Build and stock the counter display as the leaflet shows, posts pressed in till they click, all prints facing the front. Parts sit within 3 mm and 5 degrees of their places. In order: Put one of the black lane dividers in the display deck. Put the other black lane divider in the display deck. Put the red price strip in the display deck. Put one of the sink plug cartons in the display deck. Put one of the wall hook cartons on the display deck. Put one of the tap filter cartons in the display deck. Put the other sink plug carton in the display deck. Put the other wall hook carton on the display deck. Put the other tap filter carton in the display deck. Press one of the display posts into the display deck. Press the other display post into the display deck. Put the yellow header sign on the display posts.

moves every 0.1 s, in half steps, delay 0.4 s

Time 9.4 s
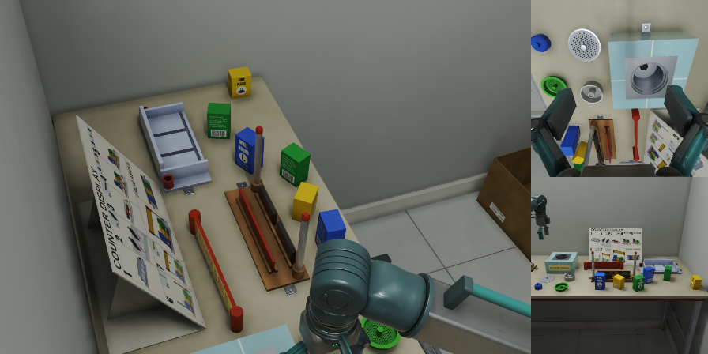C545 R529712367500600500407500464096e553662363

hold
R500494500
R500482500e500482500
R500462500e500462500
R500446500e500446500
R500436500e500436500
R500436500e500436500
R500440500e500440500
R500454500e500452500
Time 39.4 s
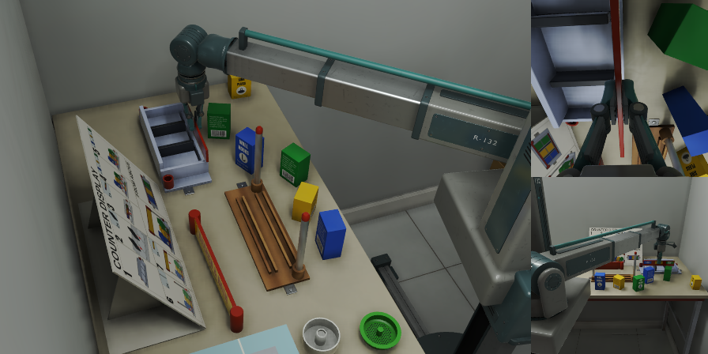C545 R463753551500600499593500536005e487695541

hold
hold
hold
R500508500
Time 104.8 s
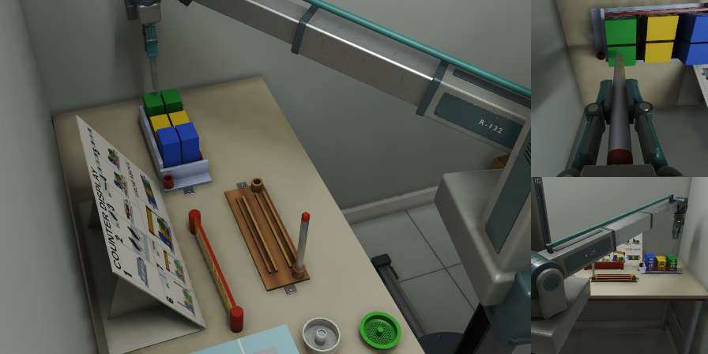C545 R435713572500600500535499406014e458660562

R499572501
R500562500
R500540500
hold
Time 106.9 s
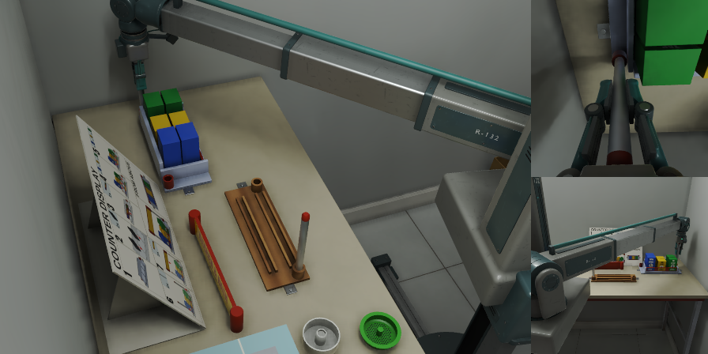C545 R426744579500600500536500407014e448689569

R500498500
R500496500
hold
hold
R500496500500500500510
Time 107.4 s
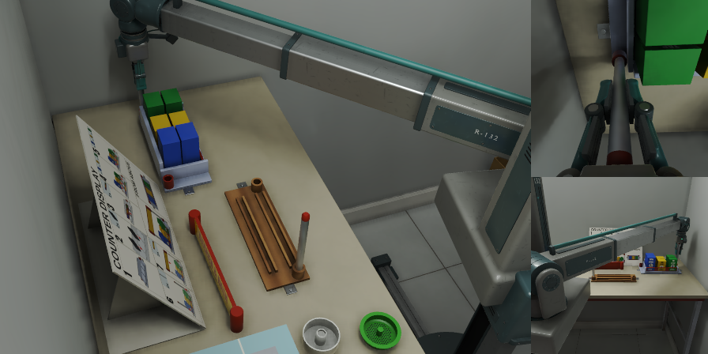C545 R426744579500600500536500407014e449688569

hold
hold
hold
hold
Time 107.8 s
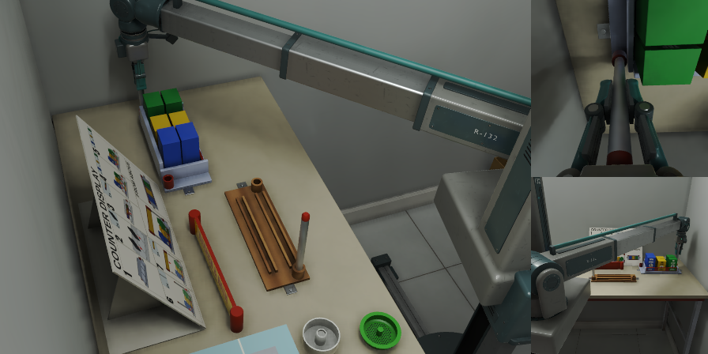C545 R426744579500600500536500407014e449688569

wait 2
R500474500
R500446500500500500511
R500414500
R500398500
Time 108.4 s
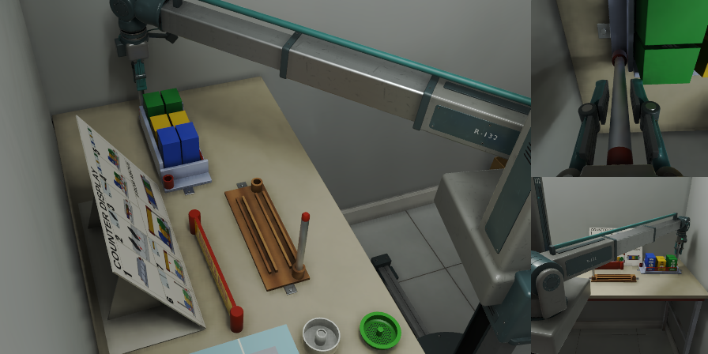C545 R426744579500600500536500407025e449688569

R500390500
R501390499
R507400490500498500500
R517414477500494500500
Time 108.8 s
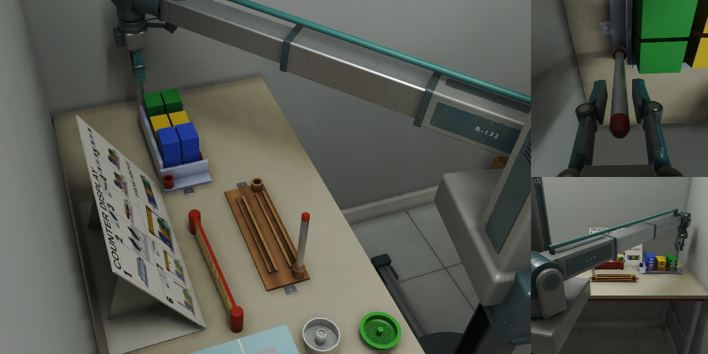C545 R426734579500600500536500407034e449681569

R534434455500488500500
R554446432500482500500
R574460407499476499500
R588470390500472500500
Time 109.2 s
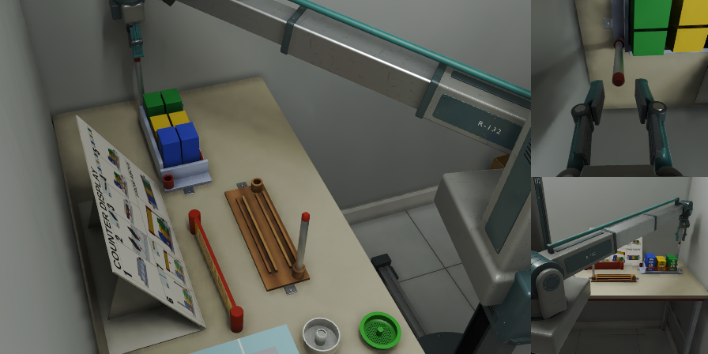C545 R427716578500600500536500407036e449664569

R595480380500468500500
R598488377500468500500
R598494377499468499500
R597498376499468499500
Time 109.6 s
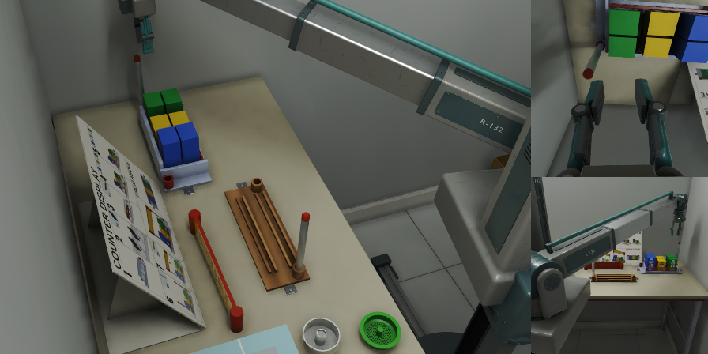C545 R436707567500600500546500411036e457655559

R599504376499466499500
R599508376500466500500
R599512376500466500500
R598514377500468500500
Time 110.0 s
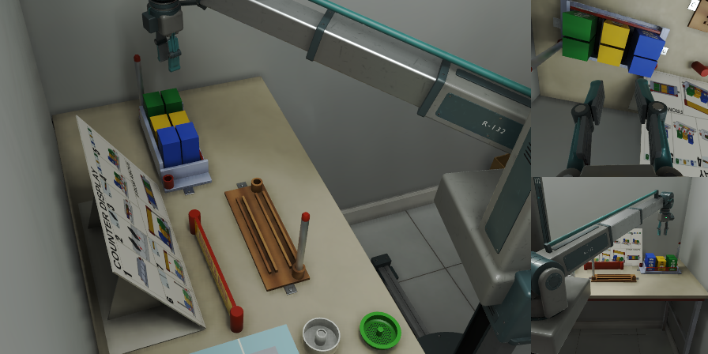C545 R453704546500600500563500422036e474653540

R597516376499468499500
R598518377499468499500
R598520377499468499500
R598520377500468500500
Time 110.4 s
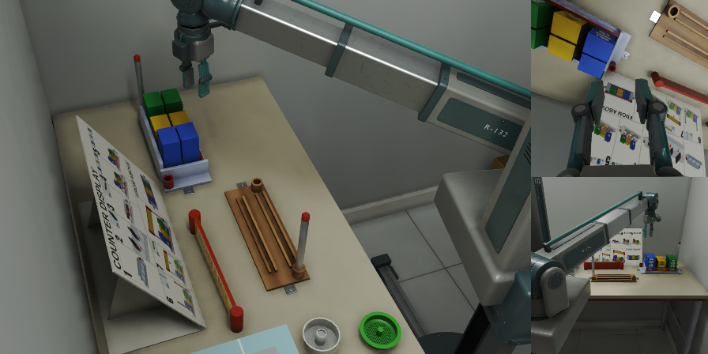C545 R471706524500600500577500436036e492654520

R598522377500468500500
R598522377500468500500
R599522376499468499500
R599520376499468499500
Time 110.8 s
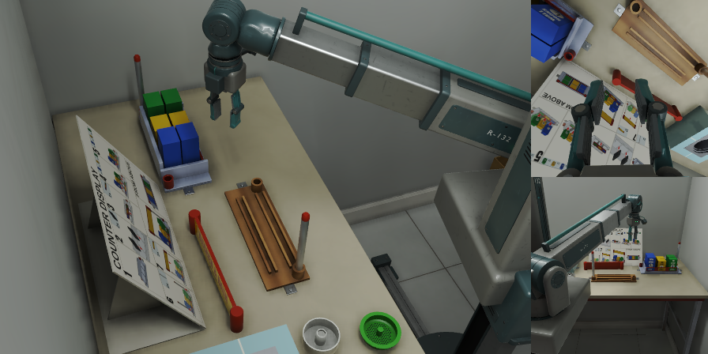C545 R488709503500600500588500452036e510657501

R598520377499466499500
R595520380499468499500
R587518391499470499500
R575516406500476500500
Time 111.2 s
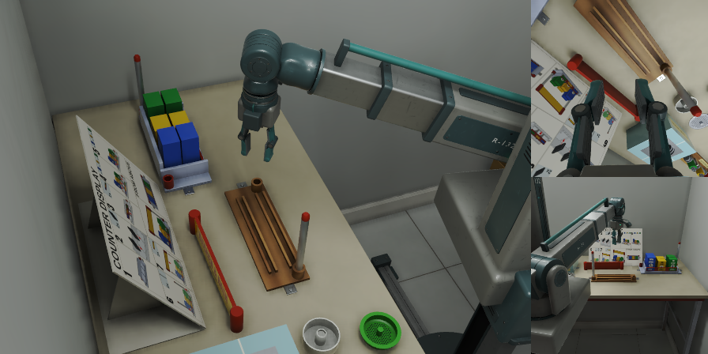C545 R505713482500600500595500470036e527661482

R555514431500482500500
R536510453500488500500
R517506477
hold
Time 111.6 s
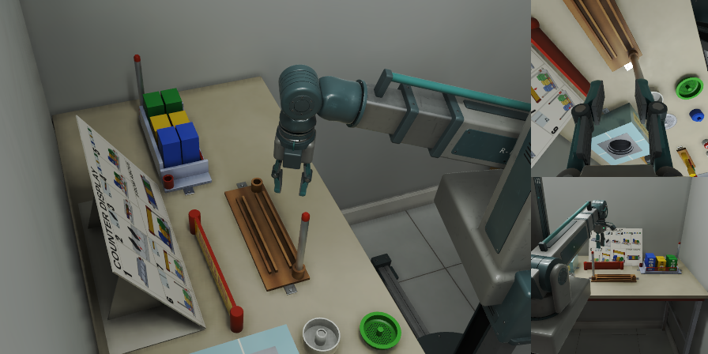C545 R522716462500600501599500489036e544665465

hold
hold
R500518500497500500500
R499540499
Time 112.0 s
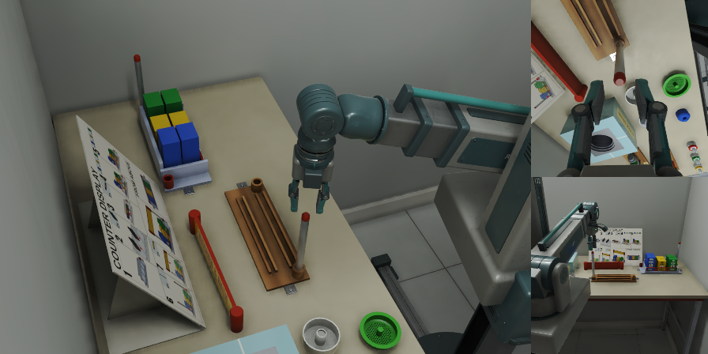C545 R528718454500600501600500496036e552667457

R499566499
R499584499
R500594500
R501594501
R501580501
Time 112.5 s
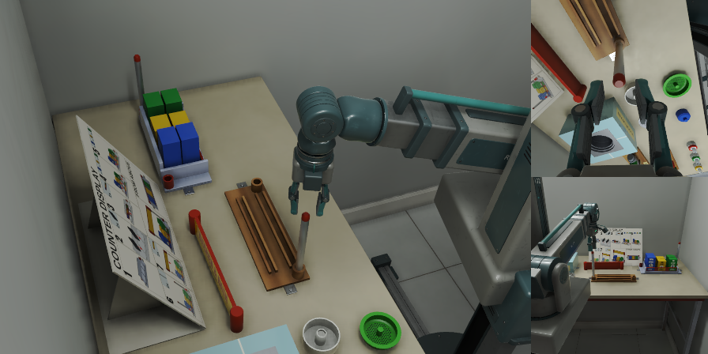C545 R528720454500600500600500496036e552669457

R500562500
R500540500
R500524500
hold
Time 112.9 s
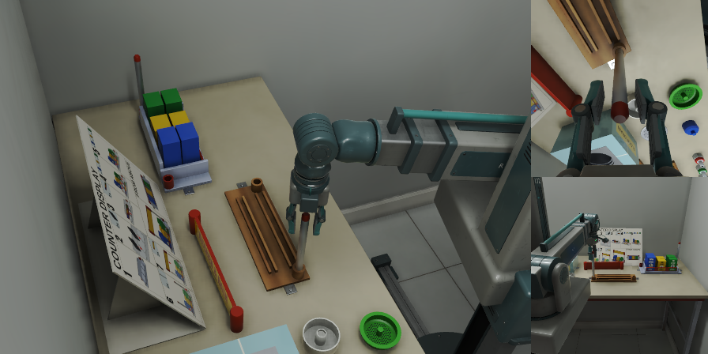C545 R528735453500600500600500496036e552682457

R500504500
hold
R500500500500500500464
hold
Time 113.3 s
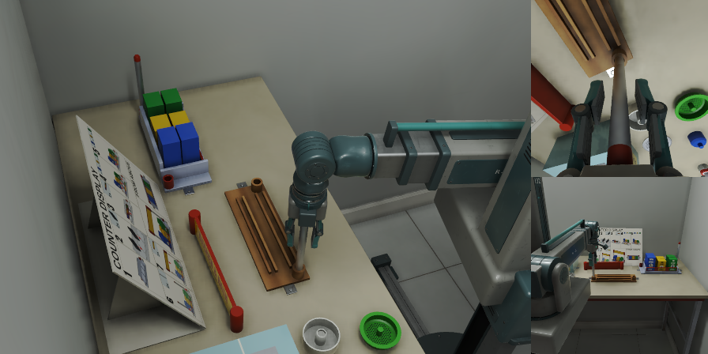C545 R528744454500600500600500496036e552689457

hold
hold
hold
hold
hold
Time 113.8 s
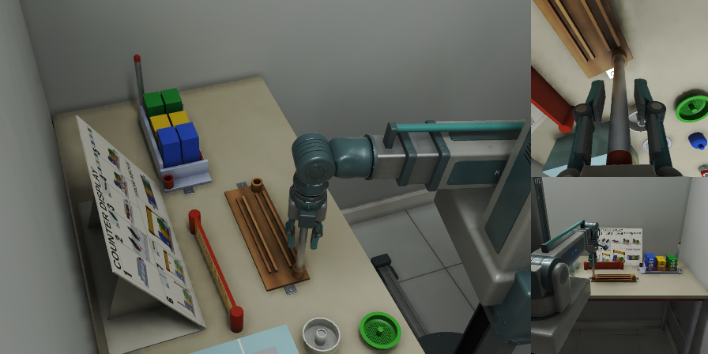C545 R528745454500600500600500496029e552689457

hold
hold
hold
R500484500
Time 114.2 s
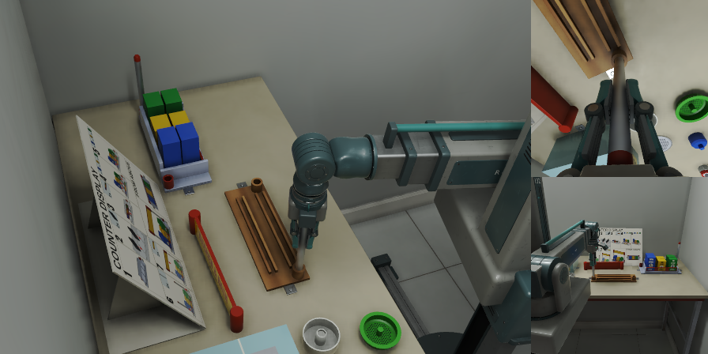C545 R528745454500600500600500496015e552689457

R500468500
R500450500
R499444501
R490442507
R480446517
R459452532
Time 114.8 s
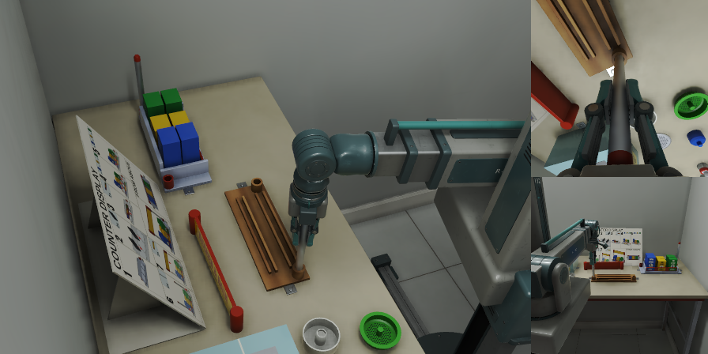C545 R528742454500600500600500496015e552687457

R438456551
R415462570
R399466583
R389470590
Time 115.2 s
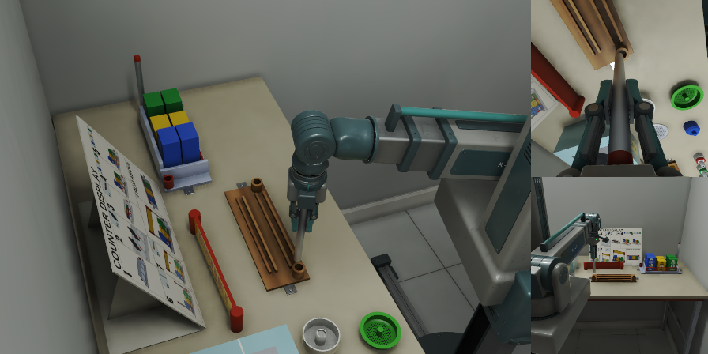C545 R526732455500600500600500496015e551679458

R386472593
R386476593
R386480593501498501500
R386486593
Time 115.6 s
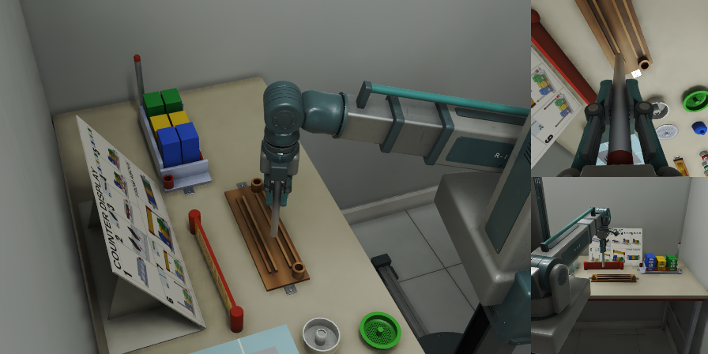C545 R511725467500600499600500496015e538673467

R385490594
R388494594
R386498593
R388504594
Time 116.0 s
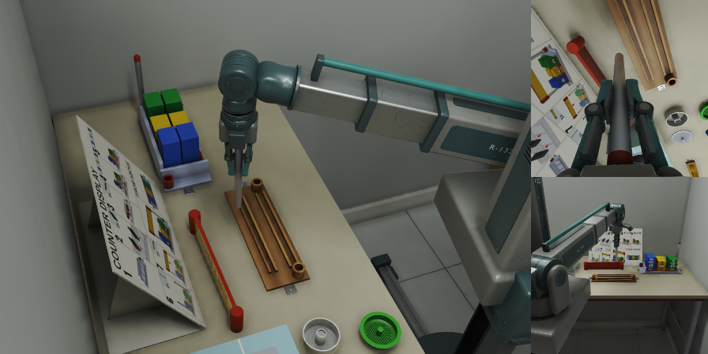C545 R491721483500600499600500496015e518669480

R388510591
R399518583
R413524572500498500500
R438532551
